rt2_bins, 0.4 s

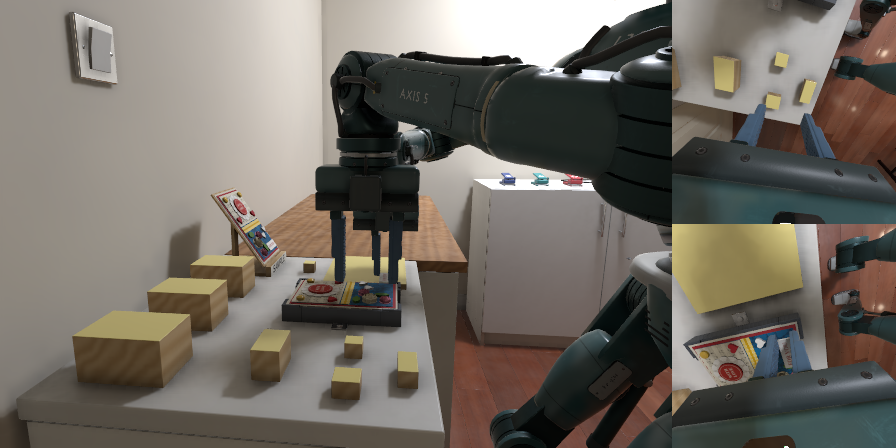R 429 -62 58, 0 0 -100, -100 2 0, 17. L 449 213 138, 0 0 -100, -100 1 0, 50. Base. Camera 426 710 291, 11 -97 -19, -99 -12 0

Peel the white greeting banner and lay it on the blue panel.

0 128 128 119 128 128 127 229 128 128 128 128 128 128 140 128 128 128
